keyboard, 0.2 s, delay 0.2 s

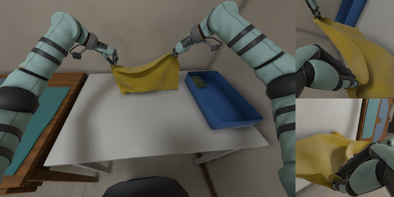R 142 227 490, -10 72 69, -90 24 -37, 0, tips 12 29 105, 18 42 105, 6 42 106. L -172 268 474, 3 94 34, -99 7 -11, 0, tips 16 -33 106, 19 -41 105, 7 -42 107. Base. Head -6 37. Camera 496, 1 76 65, 100 -2 0

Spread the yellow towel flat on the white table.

R> a10 f2 w17 x1 L> a19 r9 w13 i1 q1 l1
